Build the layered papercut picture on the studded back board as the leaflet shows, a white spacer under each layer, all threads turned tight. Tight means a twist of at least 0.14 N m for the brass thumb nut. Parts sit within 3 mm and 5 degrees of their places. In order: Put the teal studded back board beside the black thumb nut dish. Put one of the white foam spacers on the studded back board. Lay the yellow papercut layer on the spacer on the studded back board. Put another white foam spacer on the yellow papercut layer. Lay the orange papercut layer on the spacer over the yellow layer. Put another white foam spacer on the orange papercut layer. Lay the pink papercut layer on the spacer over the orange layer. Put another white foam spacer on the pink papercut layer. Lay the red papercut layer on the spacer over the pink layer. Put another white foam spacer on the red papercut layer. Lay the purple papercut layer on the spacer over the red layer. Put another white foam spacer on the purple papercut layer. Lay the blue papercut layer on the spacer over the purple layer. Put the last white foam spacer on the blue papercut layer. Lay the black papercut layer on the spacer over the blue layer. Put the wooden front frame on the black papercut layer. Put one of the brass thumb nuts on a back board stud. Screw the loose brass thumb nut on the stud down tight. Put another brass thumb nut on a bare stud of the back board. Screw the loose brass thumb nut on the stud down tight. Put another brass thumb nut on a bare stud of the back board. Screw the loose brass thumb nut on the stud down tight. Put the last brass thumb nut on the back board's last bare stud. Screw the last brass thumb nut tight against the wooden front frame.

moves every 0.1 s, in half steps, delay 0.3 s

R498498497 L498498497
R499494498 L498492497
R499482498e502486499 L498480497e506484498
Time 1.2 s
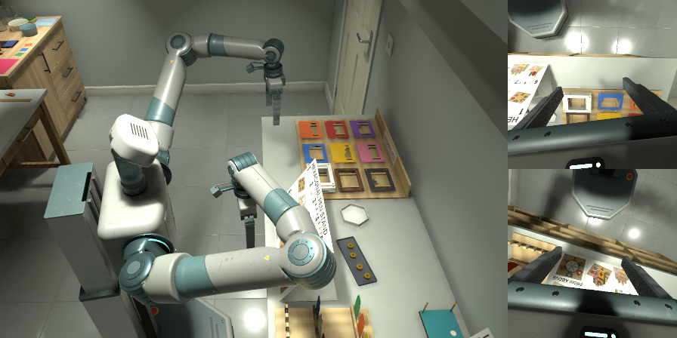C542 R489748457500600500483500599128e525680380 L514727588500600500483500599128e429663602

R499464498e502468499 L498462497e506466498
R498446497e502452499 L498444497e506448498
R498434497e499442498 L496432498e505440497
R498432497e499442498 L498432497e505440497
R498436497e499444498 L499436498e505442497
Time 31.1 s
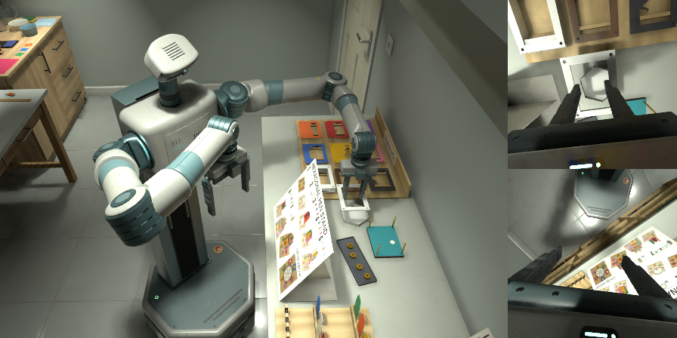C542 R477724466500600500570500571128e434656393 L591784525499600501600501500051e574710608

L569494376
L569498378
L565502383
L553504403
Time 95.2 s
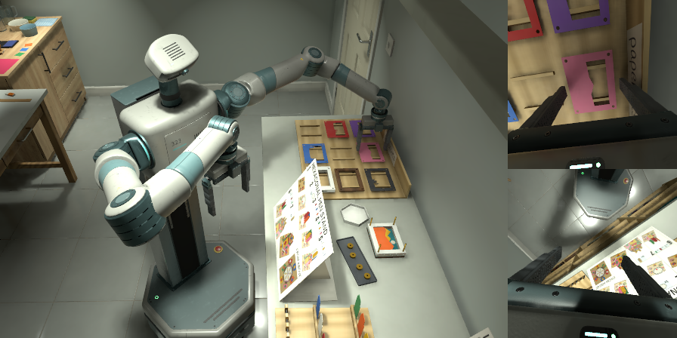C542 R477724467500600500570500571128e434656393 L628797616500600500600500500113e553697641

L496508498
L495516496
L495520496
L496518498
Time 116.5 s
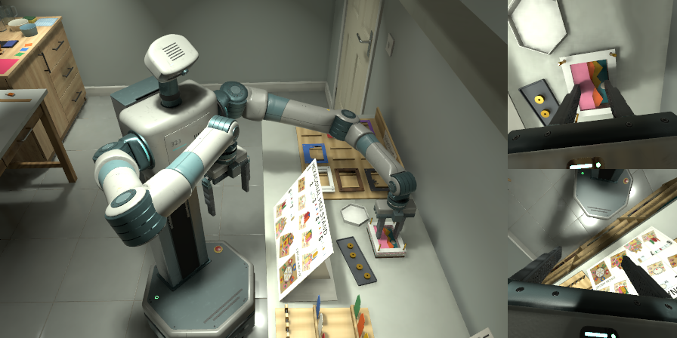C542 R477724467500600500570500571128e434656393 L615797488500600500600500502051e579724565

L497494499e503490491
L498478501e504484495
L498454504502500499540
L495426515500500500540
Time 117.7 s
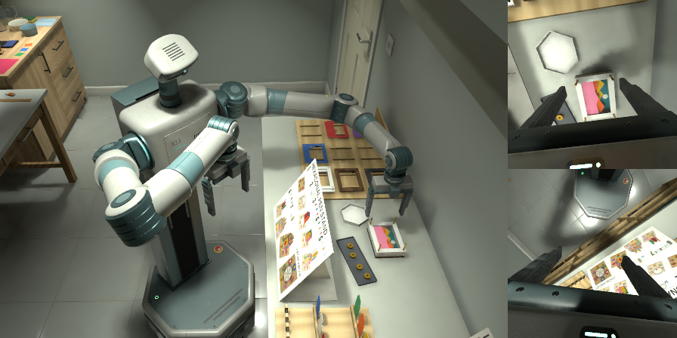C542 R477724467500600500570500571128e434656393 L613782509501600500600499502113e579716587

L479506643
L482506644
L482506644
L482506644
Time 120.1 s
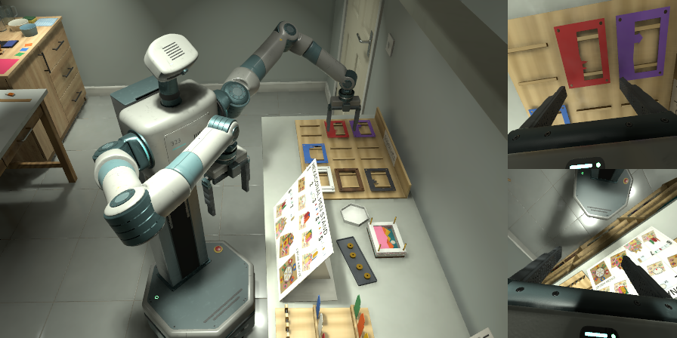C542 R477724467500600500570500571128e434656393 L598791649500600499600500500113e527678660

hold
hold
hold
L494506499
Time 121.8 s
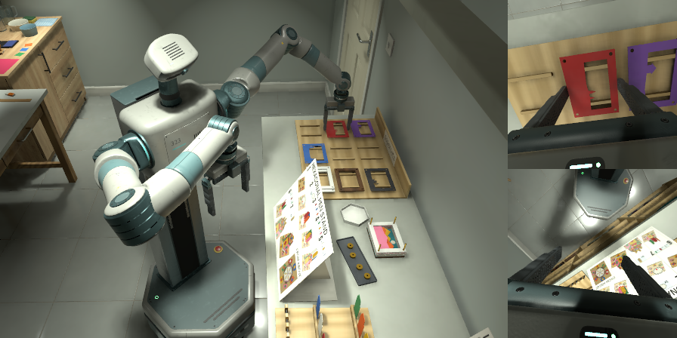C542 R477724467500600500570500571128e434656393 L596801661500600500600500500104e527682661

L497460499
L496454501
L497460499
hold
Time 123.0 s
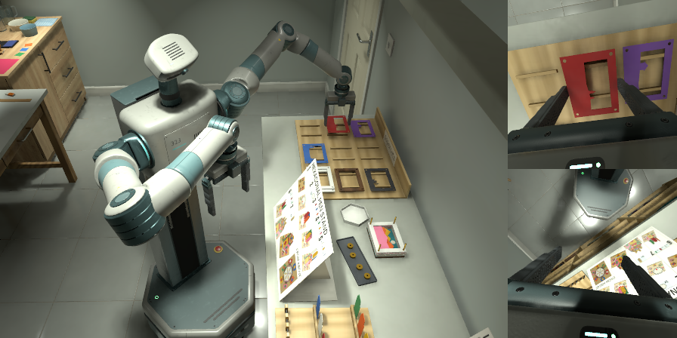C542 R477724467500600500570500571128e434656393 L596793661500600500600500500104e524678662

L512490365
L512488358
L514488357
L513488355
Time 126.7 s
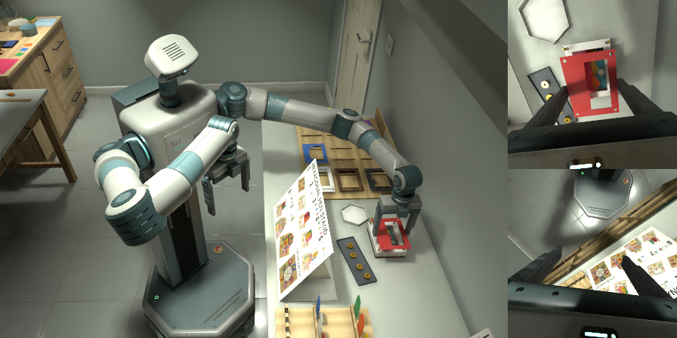C542 R477724467500600500570500571128e434656393 L616785483500600500600500502104e580720560

L498496516
L498498516
L498498516e502496506
L497498514e502496506
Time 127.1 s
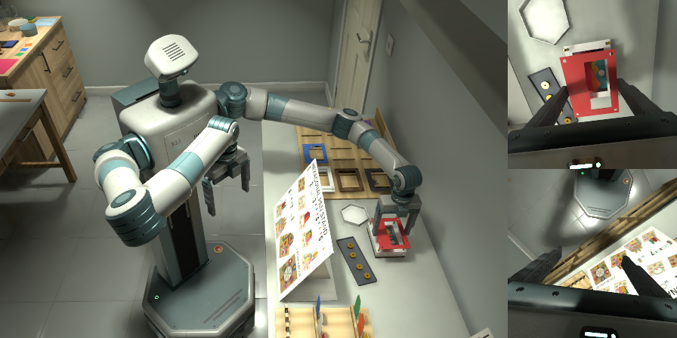C542 R477724467500600500570500571128e434656393 L615785484500600500600500502104e580720561

L497498514e502496506
L496498512
L495500511
L496502508
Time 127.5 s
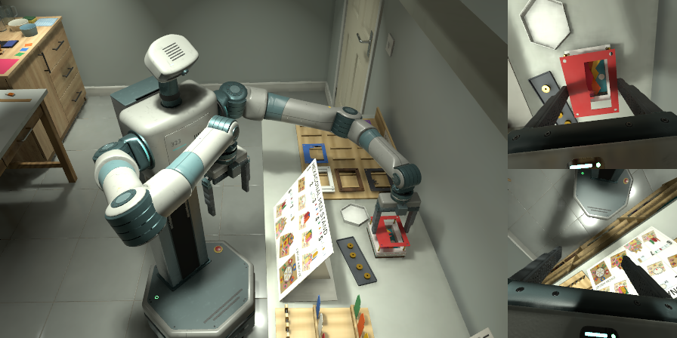C542 R477724467500600500570500571128e434656393 L616785486500600500600500502104e580719563

hold
L497504502
L498506501
L498510501
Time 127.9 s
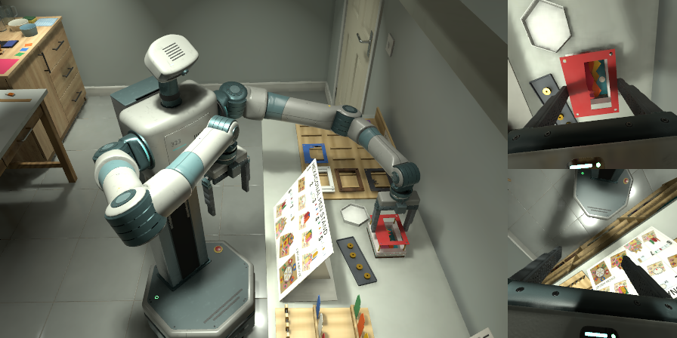C542 R477724467500600500570500571128e434656393 L615786488500600500600500502104e580719565

L497512499
L497512499
L496512501
L497512502
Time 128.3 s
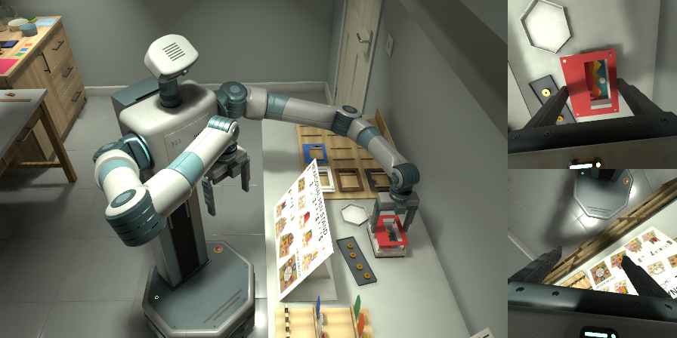C542 R477724467500600500570500571128e434656393 L616787488500600500600500502104e580720565

L497512502
L498510501
L497510499
L497510499
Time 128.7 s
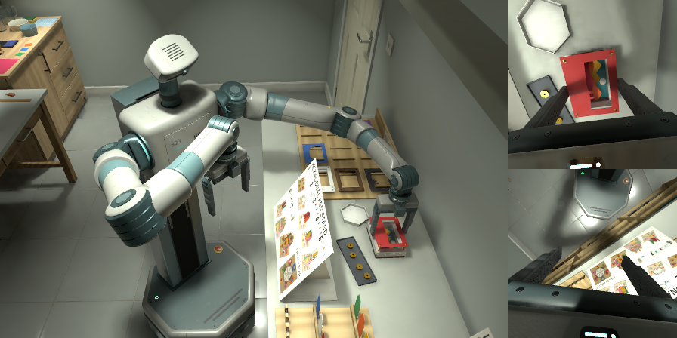C542 R477724467500600500570500571128e434656393 L615790488500600500600500502104e580721565

L497512499
L497512499
L497512499
L497512499
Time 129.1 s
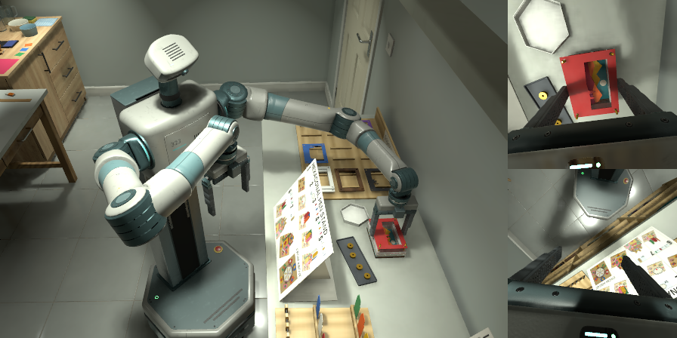C542 R477724467500600500570500571128e434656393 L615792488500600500600500502104e579722565

L497510499
L496508501
hold
hold
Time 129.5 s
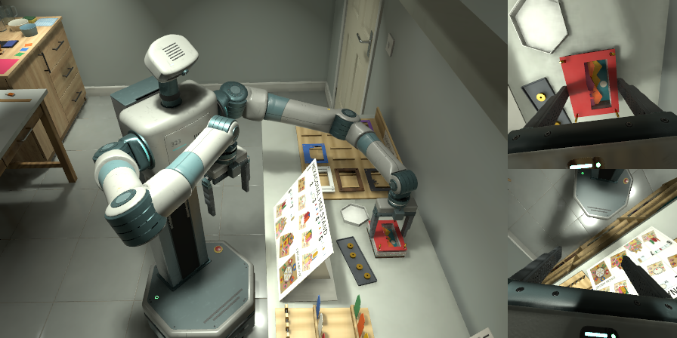C542 R477724467500600500570500571128e434656393 L616795488500600500600500502104e579723565

hold
L498496501500500500510
hold
hold
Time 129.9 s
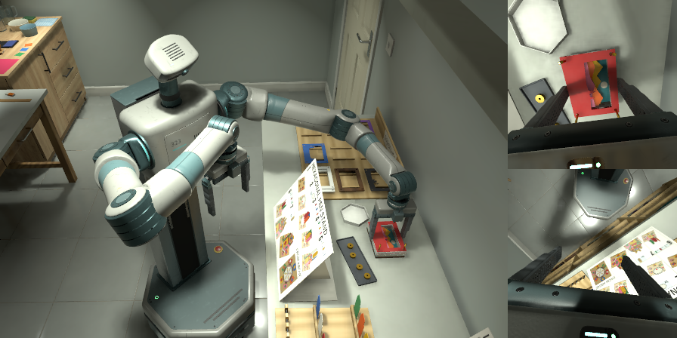C542 R477724467500600500570500571128e434656393 L615796488500600500600500502104e579724565

hold
hold
L497482499
L497462499500500500460
L491434508500500500460
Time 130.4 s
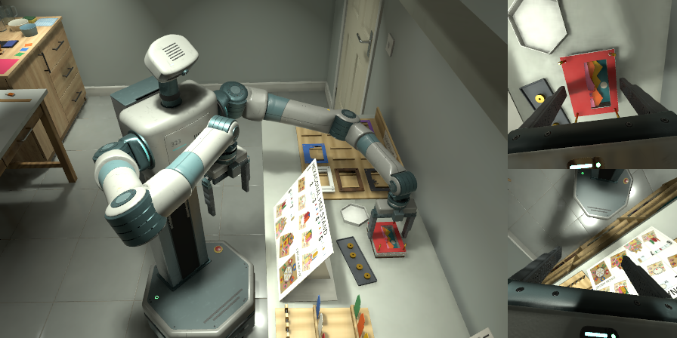C542 R477724467500600500570500571128e434656393 L615796488500600500600500502114e579724565

L484414523500500500460
L466424551500500500469
L448454582e501476593
L433486606
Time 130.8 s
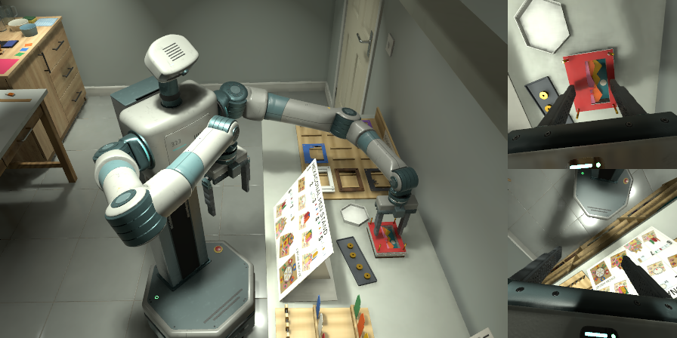C542 R477724466500600500570500571128e434656393 L615788489500600500600500502072e580720567

L428502617
L424506617501502502500
L424508617
L422508618
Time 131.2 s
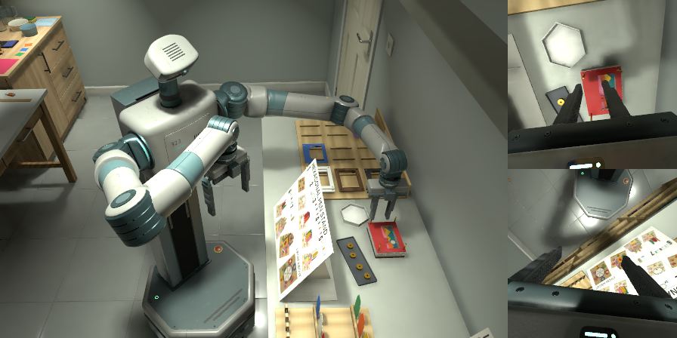C542 R477724467500600500570500571128e434656393 L607782502501600500600499502043e580717580

L423510620
L423510620499500503500
L425510619
L425510619
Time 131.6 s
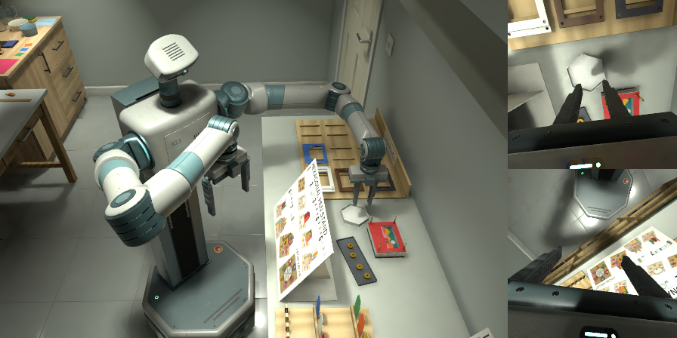C542 R477724467500600500570500571128e434656393 L595783521501600500600499501043e576715601

L424510617
L424510617501502502500
L424508617
L425512616
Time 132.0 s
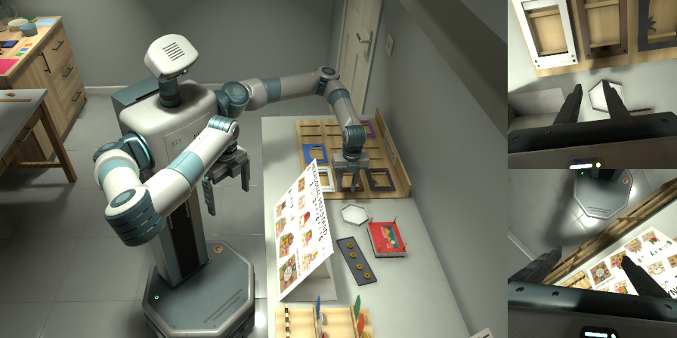C542 R477724467500600500570500571128e434656393 L583785541501600500600499501043e567709621

L428518612
L442526591
L458532563
L477528534
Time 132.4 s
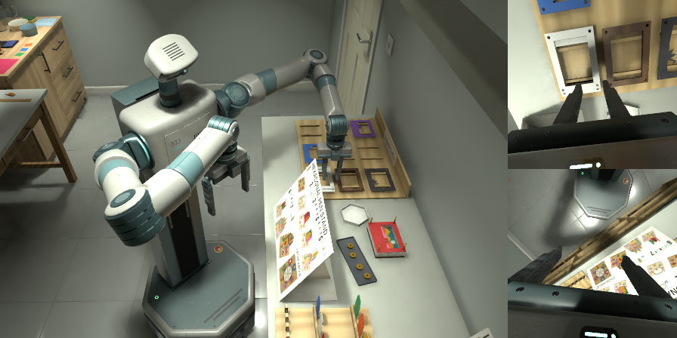C542 R477724467500600500570500571128e434656393 L570788562501600500600499500043e553695642

L488518515
hold
hold
hold
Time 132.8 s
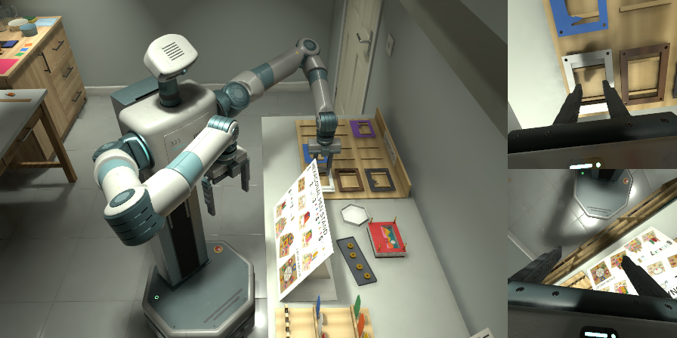C542 R477724467500600500571500571128e434656393 L565793571500600500600500500043e548690646

L494506499
L495514496
L495522496
L496522498
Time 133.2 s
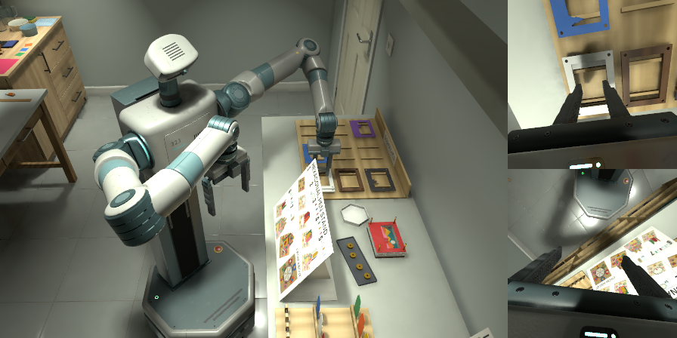C542 R477724467500600500570500571128e434656393 L565793571500600500600500500043e548690646

hold
hold
hold
L497498499500500500511
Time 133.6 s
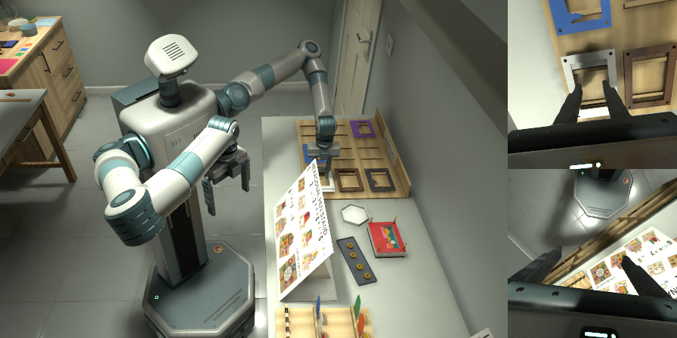C542 R477724467500600500570500571128e434656393 L564797570500600500600500500043e550692645

hold
hold
hold
L498498501
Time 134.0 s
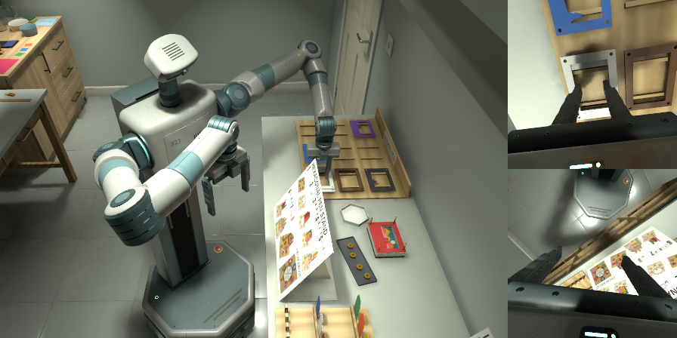C542 R476724467500600500570500571128e434656393 L564797570500600500600500500054e550692645

L498484501
L498470501
L497456499e489492512
L497456499e487496513
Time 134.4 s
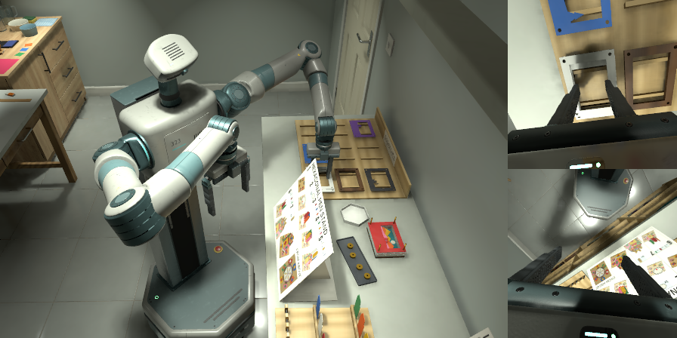C542 R477724467500600500570500571128e434656393 L564797570500600500600500500054e550692645

L497468499e490498511
hold
L497494499500500500500
hold
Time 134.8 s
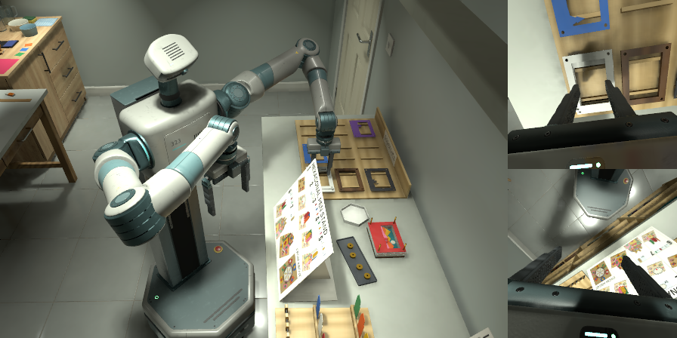C542 R477724467500600500570500571128e434656393 L564791570500600500600500500054e548691647

hold
hold
L499510503500500500489
L501520504
L501520504
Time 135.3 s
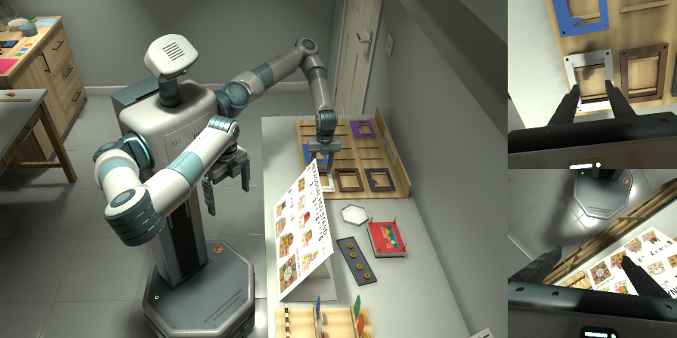C542 R477724467500600500570500571128e434656393 L564790570500600500600500500054e547691647

hold
hold
L497498499
hold
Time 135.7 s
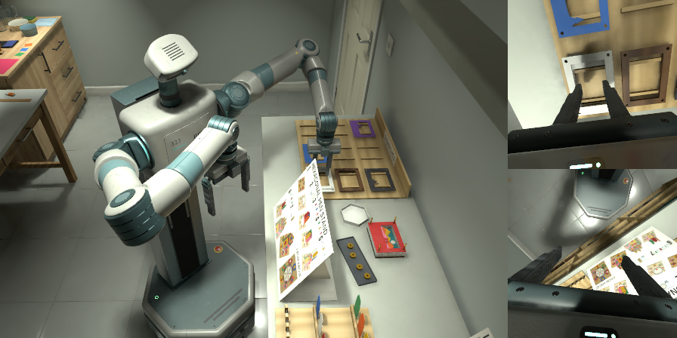C542 R477724467500600500570500571128e434656393 L565793571500600500600500500043e548691647

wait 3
L496506498
L493516497
L492522496
L493522497
L497514499
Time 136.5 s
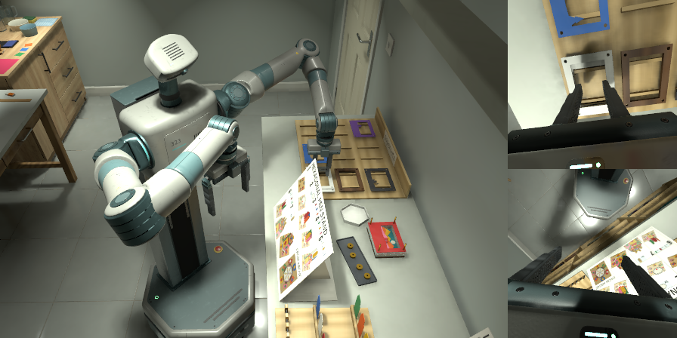C542 R477724467500600500570500571128e434656393 L564794571500600500600500500043e548691647

hold
hold
L497498499500500500511
hold
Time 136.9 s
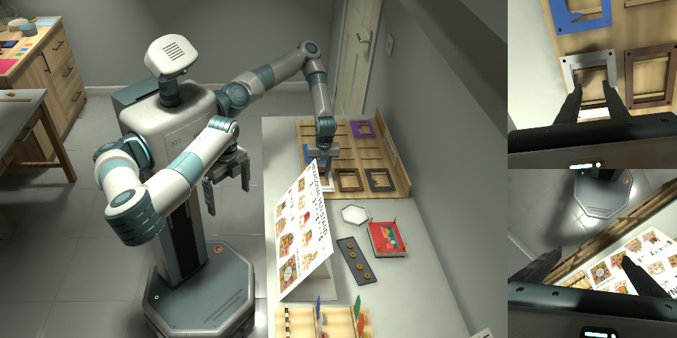C542 R477724467500600500570500571128e434656393 L564797570500600500600500500043e549693645

hold
hold
L497496499
L496482501
L496468501
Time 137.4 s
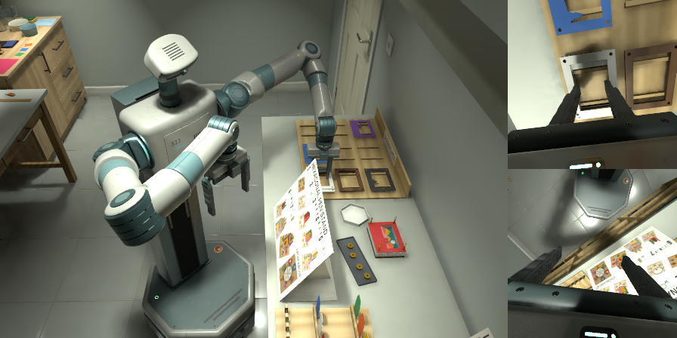C542 R477724467500600500570500571128e434656393 L564797570500600500600500500051e549693645

L498456501
L498456501
L497468499
hold
hold
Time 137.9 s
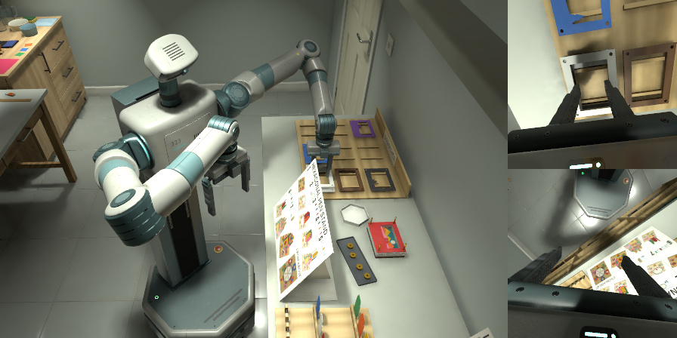C542 R477724467500600500570500571128e434656393 L564794570500600500600500500051e548692646

hold
L508492483
L521484462
L539476431
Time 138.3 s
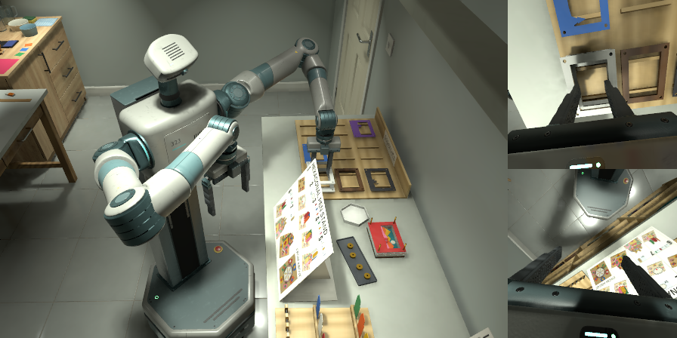C542 R477724467500600500570500571128e434656393 L564790570500600500600500500051e547690647

L551472409
L560474391
L565478383
L567484380499498498500
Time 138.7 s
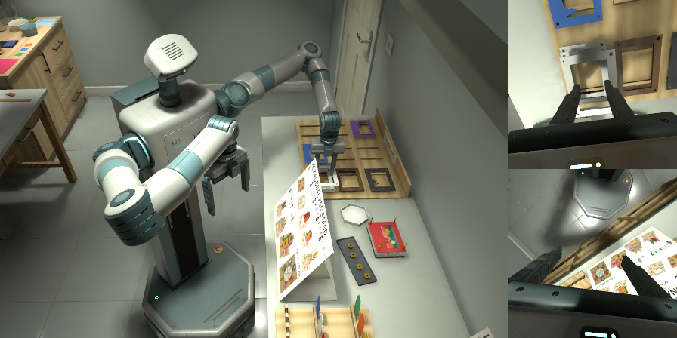C542 R476724467500600500570500571128e434656393 L569787561499600500600501500051e554696641

L569488378
L567492380e562556383
L569492378e557546376
L567494380e553536372
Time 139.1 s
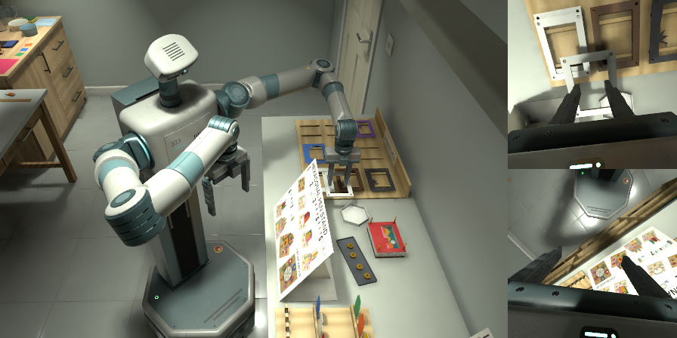C542 R477724466500600500570500571128e434656393 L579785544499600500600501501051e563705629

L569492378501500497500
L567492380
L569492378
L568494381
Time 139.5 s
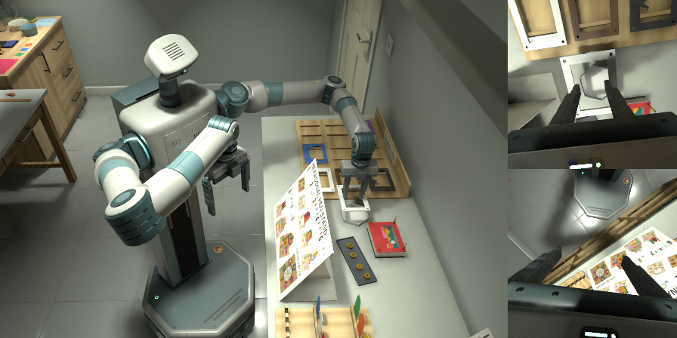C542 R477724467500600500570500571128e434656393 L593784522499600500600501501051e574715604

L568494381
L566498382
L564502386
L551506407
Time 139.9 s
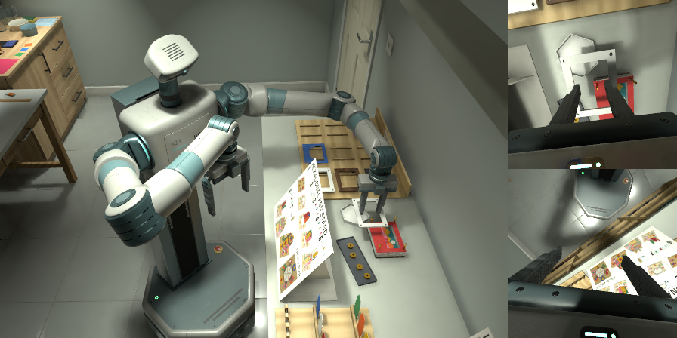C542 R477724466500600500570500571128e434656393 L604783502499600500600501501051e579718582

L539508431
L522506461
hold
hold
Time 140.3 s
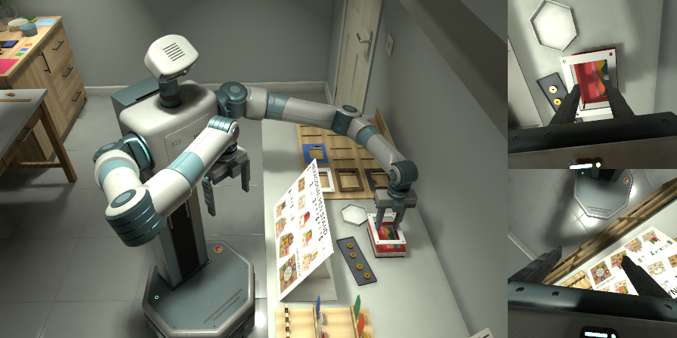C542 R477724466500600500570500571128e434656393 L614784485499600500600501501051e580719563

hold
hold
hold
L499498503
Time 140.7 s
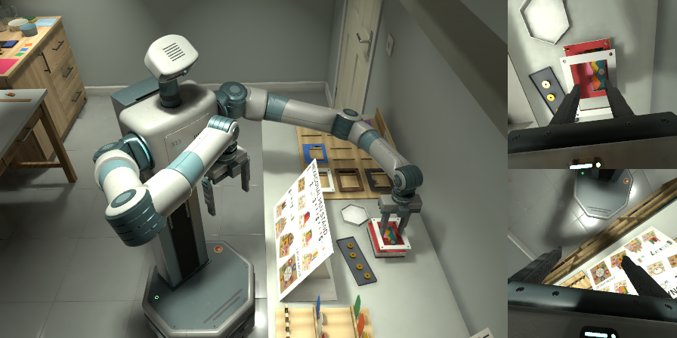C542 R477724467500600500570500571128e434656393 L615784483500600500600500501051e580719560

L498496508
L499496513
L497496514
L498498516
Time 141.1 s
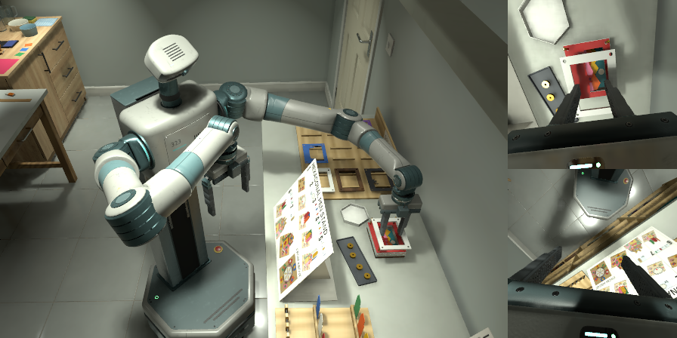C542 R477724466500600500570500571128e434656393 L616784483500600500600500501051e580720560

L498498516
L498498516
L497498514
L496498512
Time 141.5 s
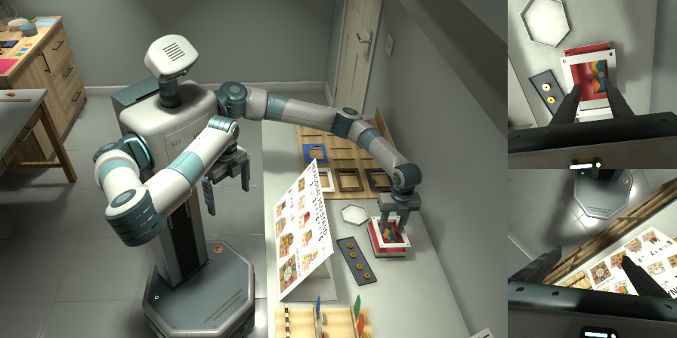C542 R477724467500600500570500571128e434656393 L616784485500600500600500501051e580720562

L498500511
L497500509
L497500507
L498502504
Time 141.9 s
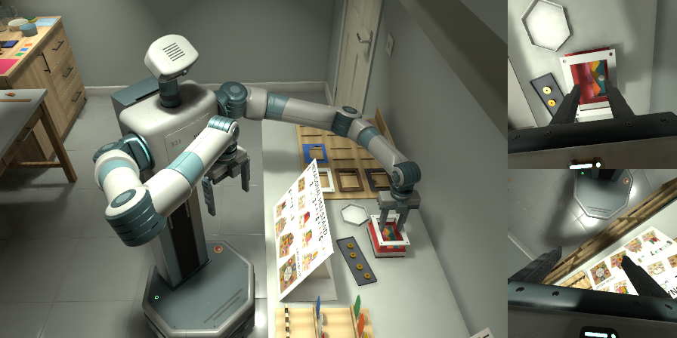C542 R477724467500600500570500571128e434656393 L616785487500600500600500501051e580720565

L497504502e502496492
L496508501
L496510501
L497512499
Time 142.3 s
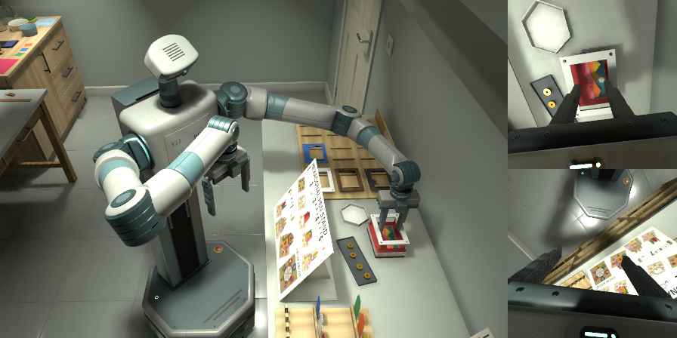C542 R477724467500600500570500571128e434656393 L616785488500600500600500501051e580720566

L497512499
L497512499
L497512499
L498512501
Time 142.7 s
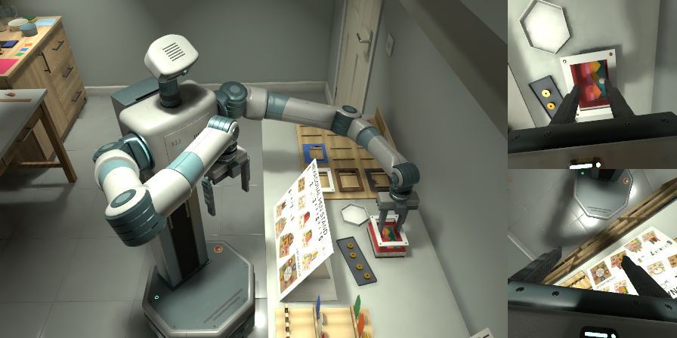C542 R477724467500600500570500571128e434656393 L616788488500600500600500501051e580720566

L498512501
L497512502
L497514502
L497516502
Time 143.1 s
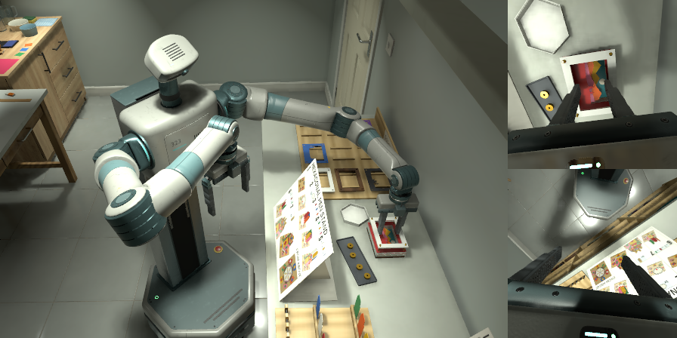C542 R477724467500600500570500571128e434656393 L616790488500600500600500501051e580721566

L497514499
L497512499
L497510499
L497510499
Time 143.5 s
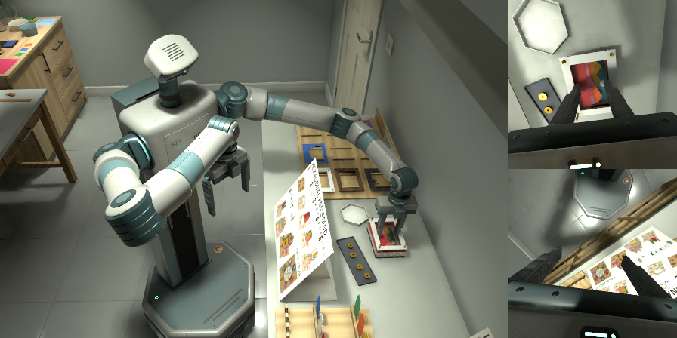C542 R477724467500600500570500571128e434656393 L616793488500600500600500501051e579722565

hold
hold
hold
hold
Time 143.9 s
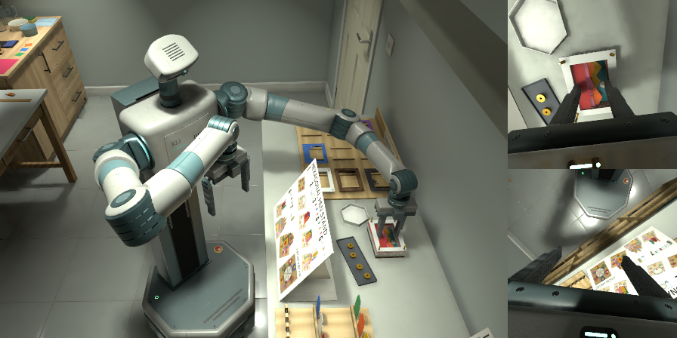C542 R477724467500600500570500571128e434656393 L616794488500600500600500501051e579723565

L498498501503500501490
L498498501503500501490
L497498499502500499497
hold
L496488501
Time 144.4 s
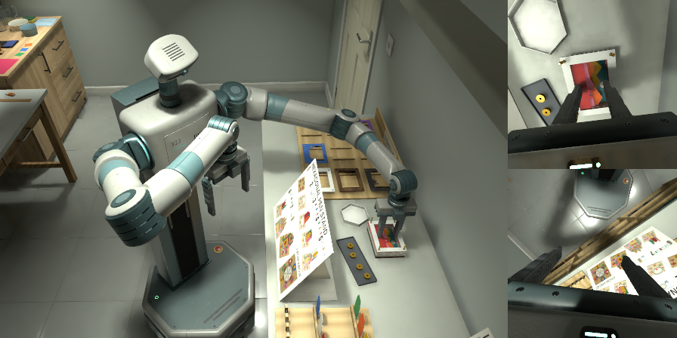C542 R477724467500600500570500571128e434656393 L616795488500600500600500501041e579723565

L497470502
L498444508500498500540
L500422526500500500540
L502420554500500500540
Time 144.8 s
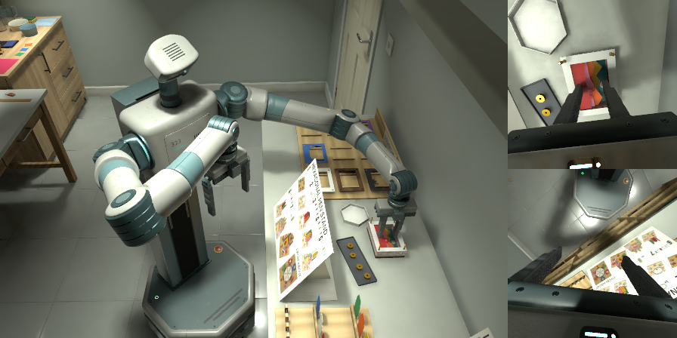C542 R477724467500600500570500571128e434656393 L616794488500600500600500501043e579723565

L504442590
L505470621
L507490639
L508494643e484478621
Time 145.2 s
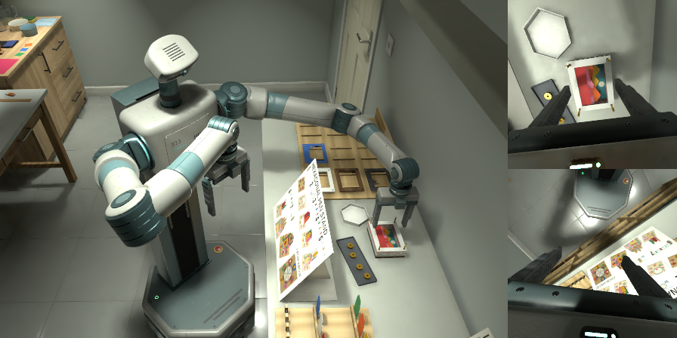C542 R477724466500600500570500571128e434656393 L616782495501600500600499501113e580718573

L507494642
L505496643
L507496642
L507496642
